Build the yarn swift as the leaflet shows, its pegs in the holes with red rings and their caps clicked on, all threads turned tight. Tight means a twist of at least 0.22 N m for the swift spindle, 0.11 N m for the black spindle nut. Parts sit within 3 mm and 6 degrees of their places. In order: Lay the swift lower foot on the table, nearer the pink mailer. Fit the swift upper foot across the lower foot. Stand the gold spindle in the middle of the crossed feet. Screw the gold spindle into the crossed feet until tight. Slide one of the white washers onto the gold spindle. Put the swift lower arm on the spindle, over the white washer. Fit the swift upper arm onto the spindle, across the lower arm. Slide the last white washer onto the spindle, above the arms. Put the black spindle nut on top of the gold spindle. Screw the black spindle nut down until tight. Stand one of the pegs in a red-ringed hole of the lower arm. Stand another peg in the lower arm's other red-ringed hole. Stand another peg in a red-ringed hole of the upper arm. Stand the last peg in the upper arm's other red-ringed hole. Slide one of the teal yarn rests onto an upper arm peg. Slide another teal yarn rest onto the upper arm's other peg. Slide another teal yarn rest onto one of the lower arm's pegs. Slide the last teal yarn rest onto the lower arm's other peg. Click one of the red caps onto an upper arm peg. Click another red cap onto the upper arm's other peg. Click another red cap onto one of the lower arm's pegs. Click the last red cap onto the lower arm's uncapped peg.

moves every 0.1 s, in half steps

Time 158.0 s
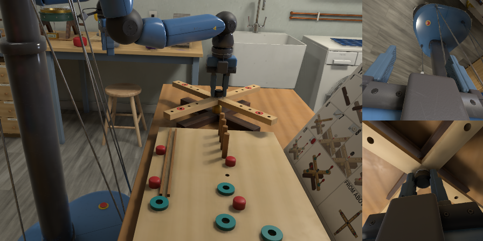C525 R537588494500600500400500501028e466527459 L432568557500600500538500407094e355508537

R500504500500616500500
R500504500500608500500
R500504500500566500500
R500504500500522500500
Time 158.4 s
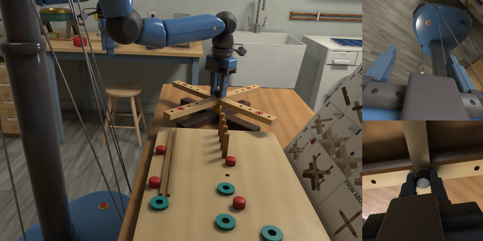C525 R537588494500600500434500575028e466527459 L432568557500600500538500407094e355508537

hold
hold
R500504500500500500513
hold
hold
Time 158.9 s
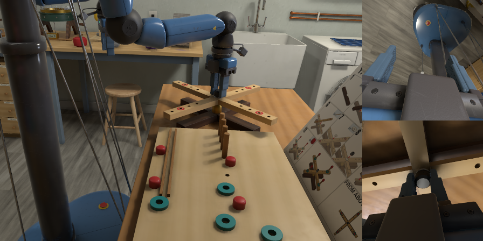C525 R537588494500600500436500577031e466527459 L432568557500600500538500407094e355508537

hold
R500500500500492500500
R500498500500454500500
R500496500500414500500
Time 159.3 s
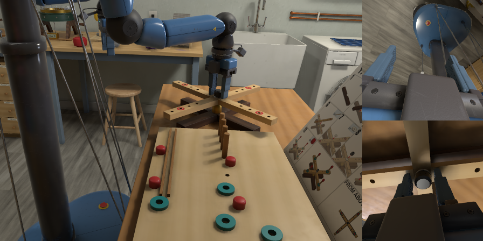C525 R537588494500600500424500566041e466527459 L433568557500600500538500407094e355508537

R500496500500396500500
R500498500500394500500
R500500500500394500500
R500500500500394500500
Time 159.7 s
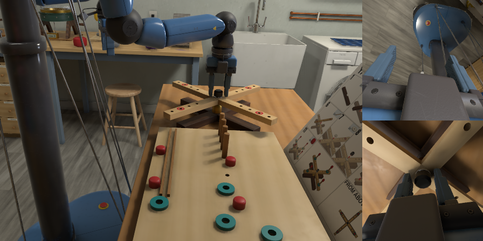C525 R537588494500600500400500491041e466527459 L433568557500600500538500407094e355508537

R500500500500394500500
R500500500500394500500
R500500500500394500500
R500498500500394500500
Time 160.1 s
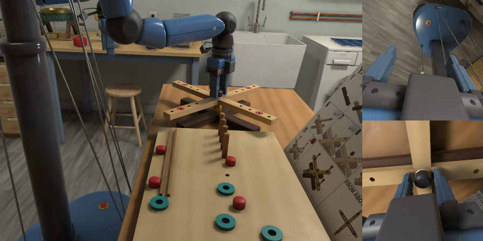C525 R537588494500600500439500421041e466527459 L433568557500600500538500407094e355508537

R500498500500394500500
R500500500500394500500
R500500500500394500500
R500500500500402500460
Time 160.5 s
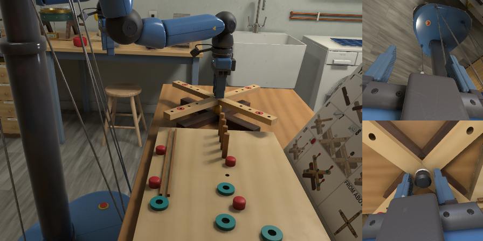C525 R538588494500600500516500401041e466528459 L433568557500600500538500407094e355508537

R500500500500440500500
R500500500498480501500
hold
R500500500500500500500
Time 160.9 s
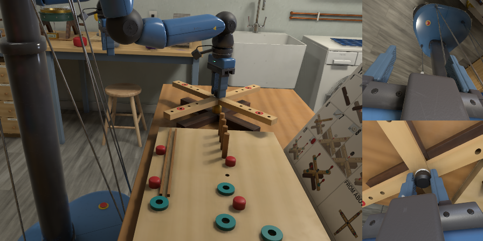C525 R537588494500600500541500409029e466527459 L433568557500600500538500407094e355508537

hold
R500500500500506500500
R500502500500542500500
R500504500500582500500
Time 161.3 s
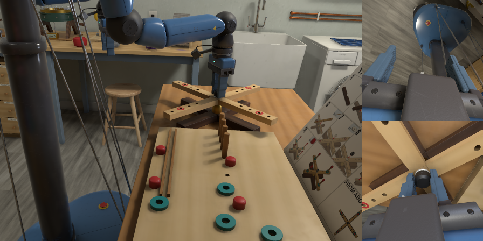C525 R537588494500600500529500404029e466527459 L433568557500600500538500407094e355508537

R500506500500598500500
R500508500500602500500
R500508500500602500500
R500508500500602500500
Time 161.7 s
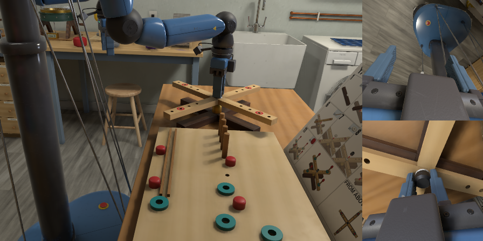C525 R537588494500600500454500411029e467527459 L432568557500600500538500407094e355507537

R500508500500602500500
R499508498500600500500
R499508498500592500500
R499508498500582500500
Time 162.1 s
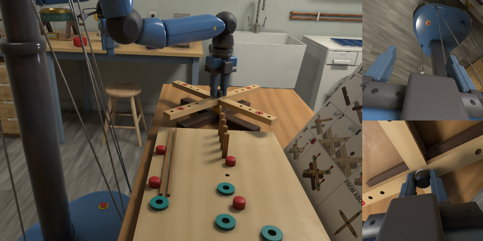C525 R537588494500600500406500465029e466527459 L432568557500600500538500407094e355508537

R500508500500572500500
R500508500500560500500
R500508500500536500500
hold
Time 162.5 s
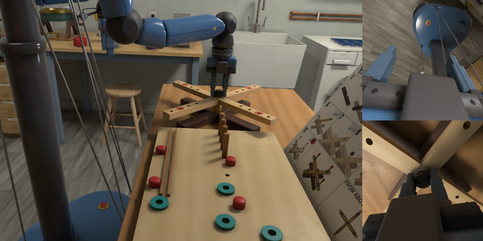C525 R537588494500600500400500506029e466527459 L432568557500600500538500407094e355508537

R499508498500504500500
hold
R499508498500502500517
hold
hold
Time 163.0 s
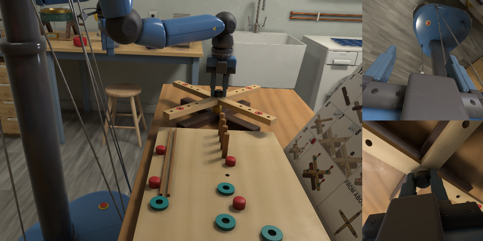C525 R537588494500600500400500507033e466527459 L432568557500600500538500407094e355508537

hold
hold
hold
hold
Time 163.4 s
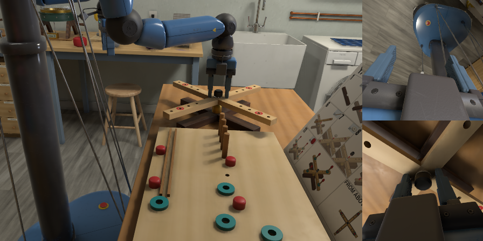C525 R537589494500600500400500508046e466528459 L433568557500600500538500407094e355508537

hold
hold
hold
R500474497500498500500
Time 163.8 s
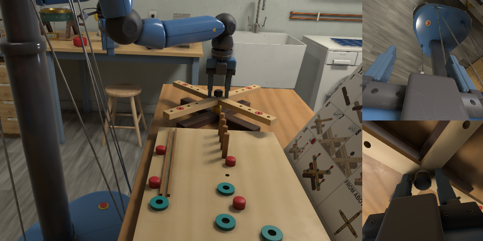C525 R537589494500600500400500508046e466528459 L433568557500600500538500407094e355508537

R501446487500494500500
R498434460500478500500
R494436430500462500500
R494454406500450500500
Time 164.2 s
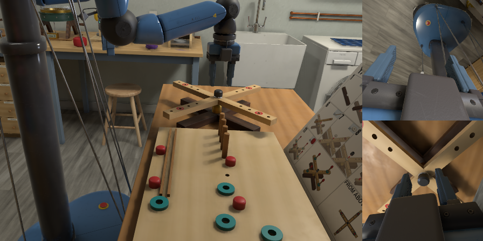C525 R537574483500600501401501486046e463528456 L433568558500600500538500407094e355508537

R494476389498440501484
R494494381498436501500
R493508380497434500500
R492516383497434500500
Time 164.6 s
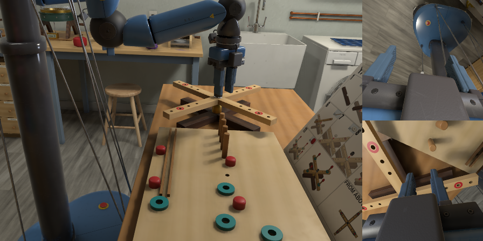C525 R536574457500600501419500441030e458529452 L433568557500600500538500407094e355508537

R492522383498436501500
R493524387498438501500
R494526396497444500500
R496522419497456500500
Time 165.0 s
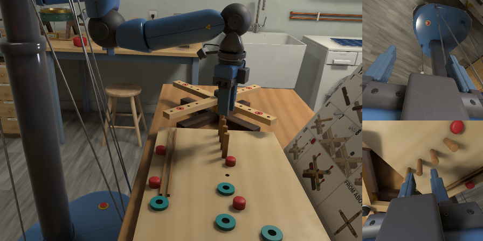C525 R534579434500600501452500412030e457529451 L433568557500600500538500407094e355508537

R496516444497470500500
R499508471499484498500
hold
hold
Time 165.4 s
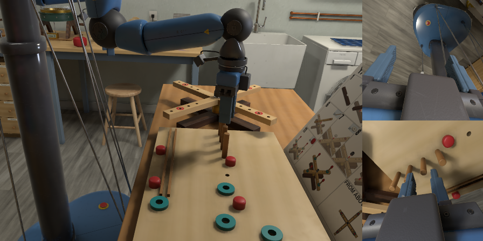C525 R534580429500600500461500408030e458529451 L433568557500600500538500407094e355508537

R500500500498500501500
hold
R502514499
R499538498
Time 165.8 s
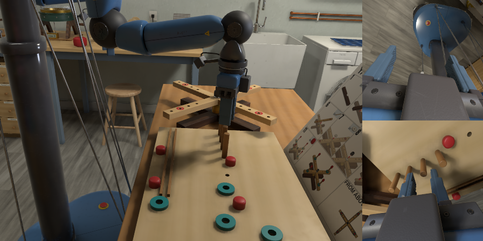C525 R534583428500600500461500408030e458529450 L433568557500600500538500407094e355508537

R499548498
R499542498
R500526500
hold
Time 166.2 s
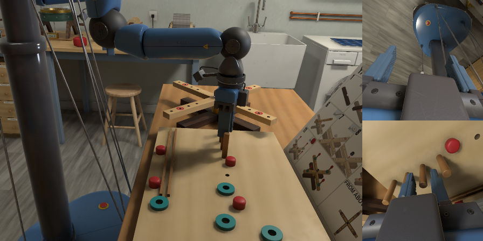C525 R534591428500600500461500408030e458529451 L433568557500600500538500407094e355508537

hold
R500498500500500500470
hold
R500500500
hold
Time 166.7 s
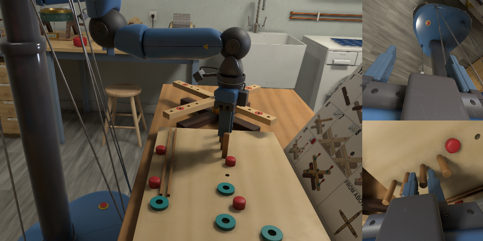C525 R534591428500600500461500408014e458529451 L433568557500600500538500407094e355508537

hold
hold
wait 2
R500486500
R500472500
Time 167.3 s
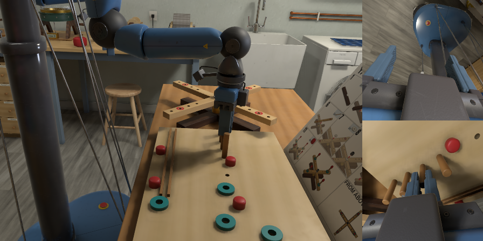C525 R534589428500600500461500408012e457529451 L433568557500600500538500407094e355508537

R501462502
R507456507500498500500
R526442526500492500500
R547434545500486500500
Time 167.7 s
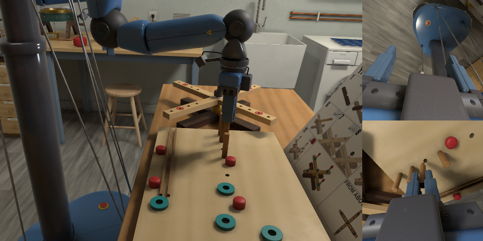C525 R537579431500600500464500407012e459528450 L432568557500600500538500407094e355508537

R562440559501482502500
R567452563501482502500
R552468549500486500500
R537480535502490499500
